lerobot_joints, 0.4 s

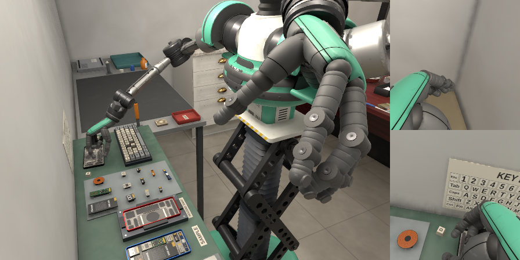R joints 39 62 -63 99 39 -32 72, 520 -235 64, 12 42 -90, 98 -21 3, 14, tips 15 27 124, 15 67 125, 6 43 74, -10 40 66, -21 39 59. L joints 51 125 -28 131 -112 75 -46, 376 497 500, 73 6 -68, 4 -100 -5, 96, tips 15 12 123, 21 -106 124, 4 -106 125, -13 -107 122, -28 -104 102. Torso joints 382. Base. Camera 504 666 626, -33 -81 -49, -92 38 -2
{"right_j1.pos": 38.5, "right_j2.pos": 61.8, "right_j3.pos": -63.1, "right_j4.pos": 98.8, "right_j5.pos": 39.0, "right_j6.pos": -31.7, "right_j7.pos": 72.0, "right_grip.pos": 14, "right_thumb_x.pos": 15.0, "right_thumb_y.pos": 26.8, "right_thumb_z.pos": 124.3, "right_index_x.pos": 15.0, "right_index_y.pos": 67.4, "right_index_z.pos": 125.5, "right_middle_x.pos": 6.3, "right_middle_y.pos": 43.4, "right_middle_z.pos": 74.1, "right_ring_x.pos": -10.1, "right_ring_y.pos": 39.9, "right_ring_z.pos": 65.9, "right_little_x.pos": -21.5, "right_little_y.pos": 39.1, "right_little_z.pos": 59.2, "left_j1.pos": 50.8, "left_j2.pos": 124.9, "left_j3.pos": -28.1, "left_j4.pos": 131.3, "left_j5.pos": -112.1, "left_j6.pos": 74.6, "left_j7.pos": -46.2, "left_grip.pos": 100, "left_thumb_x.pos": 15.0, "left_thumb_y.pos": 12.0, "left_thumb_z.pos": 123.1, "left_index_x.pos": 21.1, "left_index_y.pos": -105.6, "left_index_z.pos": 124.2, "left_middle_x.pos": 3.9, "left_middle_y.pos": -106.2, "left_middle_z.pos": 125.3, "left_ring_x.pos": -12.6, "left_ring_y.pos": -106.9, "left_ring_z.pos": 121.5, "left_little_x.pos": -28.2, "left_little_y.pos": -104.4, "left_little_z.pos": 102.2, "t1.pos": 381.9, "forward.pos": 0.0, "left.pos": 0.0, "turn_left.pos": 0.0}

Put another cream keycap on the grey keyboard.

{"right_j1.pos": 37.1, "right_j2.pos": 51.6, "right_j3.pos": -60.8, "right_j4.pos": 90.0, "right_j5.pos": 28.6, "right_j6.pos": -31.9, "right_j7.pos": 77.3, "right_grip.pos": 14, "right_thumb_x.pos": 14.8, "right_thumb_y.pos": 26.5, "right_thumb_z.pos": 124.3, "right_index_x.pos": 14.7, "right_index_y.pos": 67.6, "right_index_z.pos": 125.5, "right_middle_x.pos": 6.2, "right_middle_y.pos": 43.5, "right_middle_z.pos": 73.7, "right_ring_x.pos": -9.9, "right_ring_y.pos": 39.9, "right_ring_z.pos": 66.2, "right_little_x.pos": -21.2, "right_little_y.pos": 39.1, "right_little_z.pos": 58.9, "left_j1.pos": 50.8, "left_j2.pos": 125.0, "left_j3.pos": -28.1, "left_j4.pos": 131.4, "left_j5.pos": -112.1, "left_j6.pos": 74.6, "left_j7.pos": -46.2, "left_grip.pos": 100, "left_thumb_x.pos": 15.0, "left_thumb_y.pos": 12.0, "left_thumb_z.pos": 123.1, "left_index_x.pos": 21.1, "left_index_y.pos": -105.6, "left_index_z.pos": 124.2, "left_middle_x.pos": 3.9, "left_middle_y.pos": -106.2, "left_middle_z.pos": 125.3, "left_ring_x.pos": -12.6, "left_ring_y.pos": -106.9, "left_ring_z.pos": 121.5, "left_little_x.pos": -28.2, "left_little_y.pos": -104.4, "left_little_z.pos": 102.2, "t1.pos": 381.9, "forward.pos": 0.0, "left.pos": 0.1, "turn_left.pos": 0.0}
